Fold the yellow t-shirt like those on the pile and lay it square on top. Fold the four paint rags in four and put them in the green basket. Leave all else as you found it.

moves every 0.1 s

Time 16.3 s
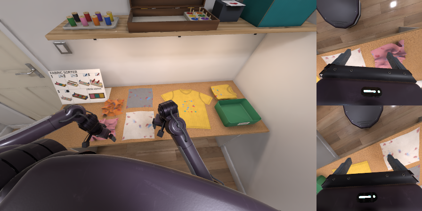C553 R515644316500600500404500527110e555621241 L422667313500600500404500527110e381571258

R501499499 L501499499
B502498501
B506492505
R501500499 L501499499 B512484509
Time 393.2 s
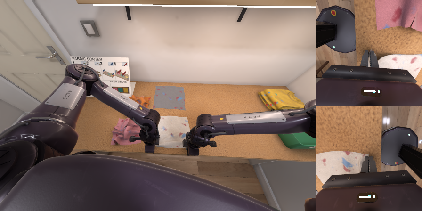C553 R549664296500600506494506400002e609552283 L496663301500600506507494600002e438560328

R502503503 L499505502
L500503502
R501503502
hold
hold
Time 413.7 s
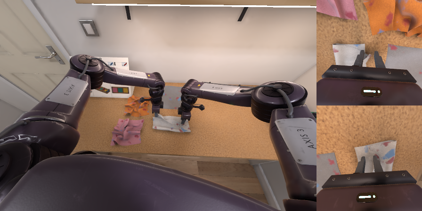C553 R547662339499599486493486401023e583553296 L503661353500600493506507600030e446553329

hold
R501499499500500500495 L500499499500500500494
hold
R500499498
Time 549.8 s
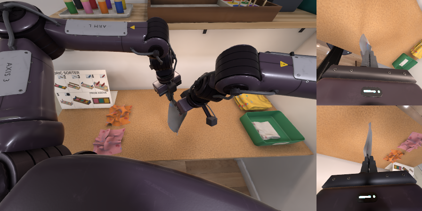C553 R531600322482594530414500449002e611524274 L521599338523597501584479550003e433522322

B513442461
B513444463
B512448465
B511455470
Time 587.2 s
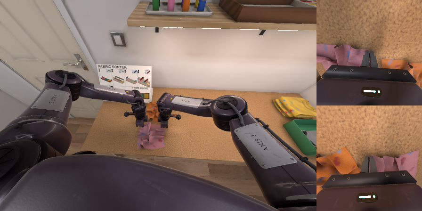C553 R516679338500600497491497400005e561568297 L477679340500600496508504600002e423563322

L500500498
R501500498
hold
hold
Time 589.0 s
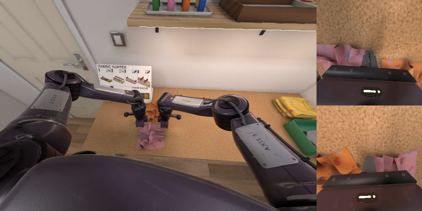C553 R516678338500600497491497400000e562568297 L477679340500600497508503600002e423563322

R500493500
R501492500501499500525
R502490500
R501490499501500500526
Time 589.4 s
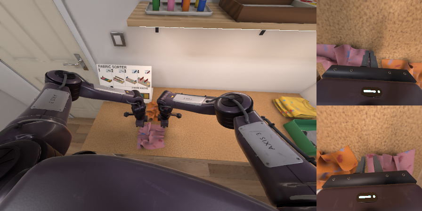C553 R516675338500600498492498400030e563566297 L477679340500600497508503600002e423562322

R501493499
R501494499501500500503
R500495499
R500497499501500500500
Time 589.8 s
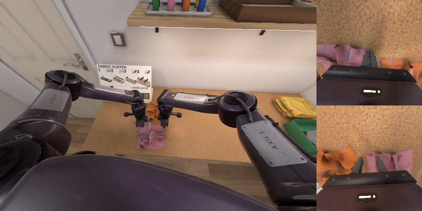C553 R516672338500600499492499400038e564564298 L477679340500600497508503600002e423562322

hold
hold
hold
R501501498
R501502498
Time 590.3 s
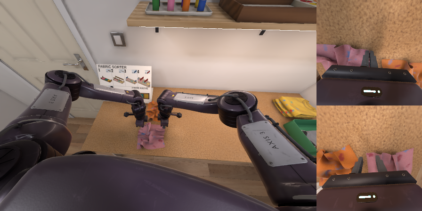C553 R516673338500600499492499400038e565564298 L477679340500600497508503600002e423562322

R500503497
R500504497
R500506497500500500503
R500507497
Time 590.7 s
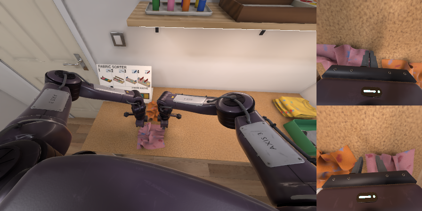C553 R516675337500600499492499400038e564565297 L477679340500600497508503600002e423562322

R500507497
R500507497
R500506497
R500505497
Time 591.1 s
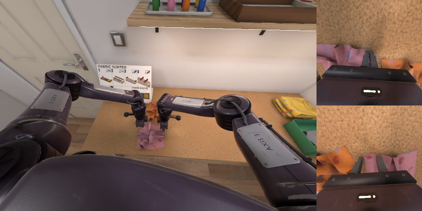C553 R516679336500600499492499400041e563568297 L477679340500600497508503600002e423563322

R500504497
hold
R501503498
hold
hold
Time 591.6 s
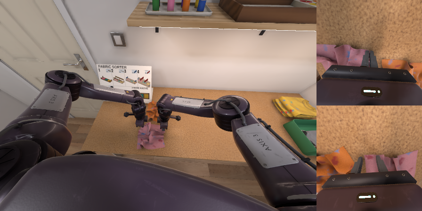C553 R516679336501600499492499400041e562568297 L477679340500600497508503600002e423563322

R500502498
hold
hold
R500502498501500501495
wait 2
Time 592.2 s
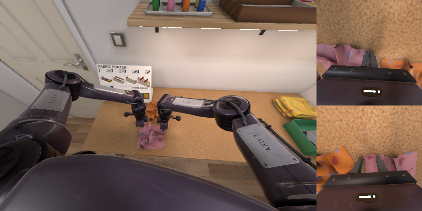C553 R515679336500600499492499400041e563568297 L477679340500600497508503600002e423563322

hold
hold
hold
R500501498501500500495
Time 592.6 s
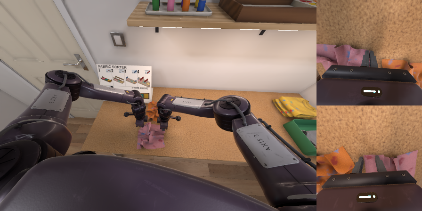C553 R515679336500600499492499400031e563568297 L477679340500600497508503600002e423563322

hold
R501502497501501500495
R501502496
R501502496500500500495
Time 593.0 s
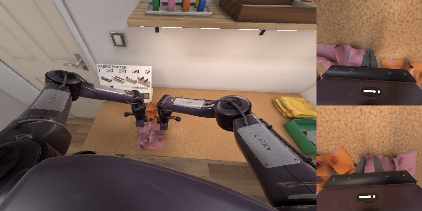C553 R515679336500600500491500400026e564568297 L477679340500600497508503600002e423563322

R500502495
R500502496500500500495
R500502495
R501501496501500500494
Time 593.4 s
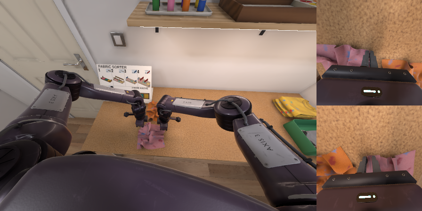C553 R515679334500600499492499400010e564568297 L477679340500600497508503600002e423563322

R501501495
R501501497500500500497
R500501496
R500501496500500500495
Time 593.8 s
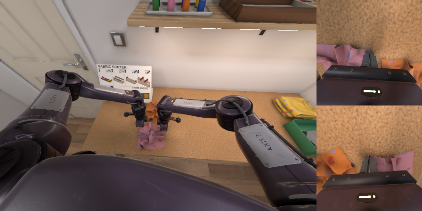C553 R515679333501600499492499400002e564568297 L477679340500600497508503600002e423563322

R500501495
R500501494
hold
R501500495
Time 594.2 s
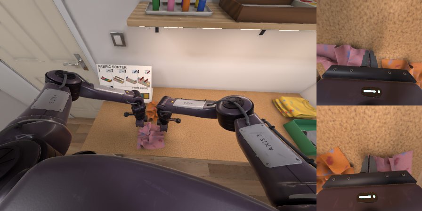C553 R515679332501600500492500400002e565568297 L477679339500600497508503600002e423563322

hold
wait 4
R501499498 L500499499
R501498499 L500497498
R501494500 L500494499501500500500
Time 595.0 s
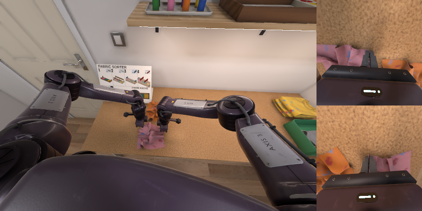C553 R515679332501600499492499400002e566568296 L477679339500600497508503600002e422562322

R501490500 L500491499
R501487500 L500487499501500500500
R502483500499500500500 L500483499
R504478501e505485502 L501478499501500500500
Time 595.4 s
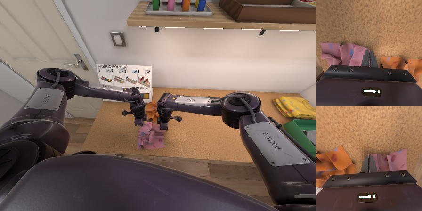C553 R516672332500600498492498400002e567565297 L476673339500600498508502600002e420560321

R506474501500500501500e511482502 L502474498501500500500
R510470501e514481502 L502470498501500500500
R514467502501500500500 L503467498
R516465502 L504465498501500500500
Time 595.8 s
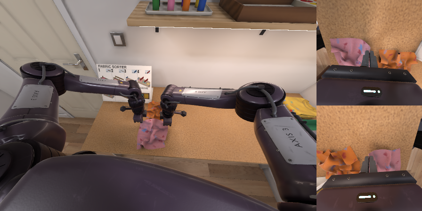C553 R520659333500600500492500400002e574556298 L477659339500600499508501600002e416554320

R518465501 L505465498e496484499
R519467501 L505467498e500484501
R519468502 L506468498
R521470501 L510469499
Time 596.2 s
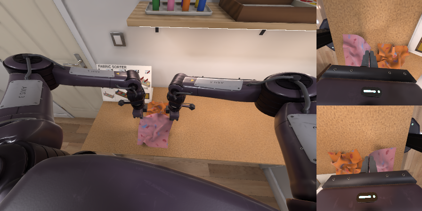C553 R527646335500600500492500400002e583547296 L479646339500600500508500600002e414547319

R522470500 L514470500
R523471500e515473492 L518471500e515479507
R525472500e514471491 L520472500e520471507
R526473500e515479490 L521473501e521472506
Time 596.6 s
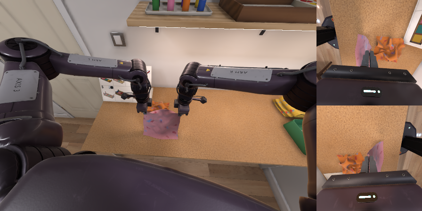C553 R539631335500600500492500400002e591536292 L487632339500600500508500600002e420538321

R526476499e516485489 L521475501e522476505
R524478500e513485490 L521478502e522478504
R523481501e509481490 L520481502e520484504
R520484502e507483491 L518484501
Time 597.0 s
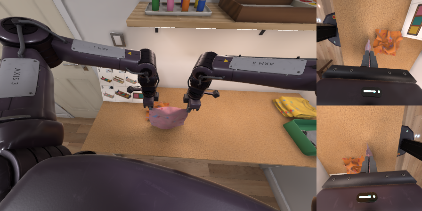C553 R549623336500600500492500400002e597528287 L496623340500600500508500600002e428528323

R517487501 L516487501
R514490500 L513490501
R512492501 L511492501e513492501
R508495500 L507495500e510489499
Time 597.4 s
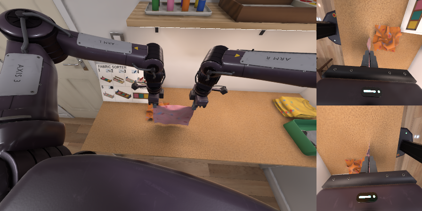C553 R555618337500600500492500400002e600525283 L502619341500600500508500600002e433525324

R504497499 L504497500501500500500e508492499
L501498499
R500499499501500500500
hold
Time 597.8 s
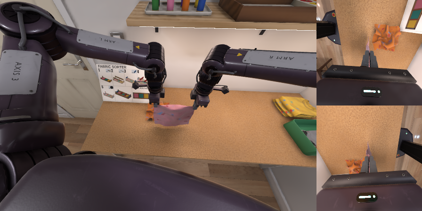C553 R556618337500600500492500400002e601524283 L502618341500600500508500600002e435523323

hold
hold
hold
hold
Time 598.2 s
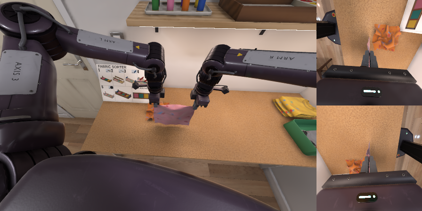C553 R556618337500600500492500400002e601524283 L502618341500600500508500600002e435523323

L499500499
hold
R499500499
hold
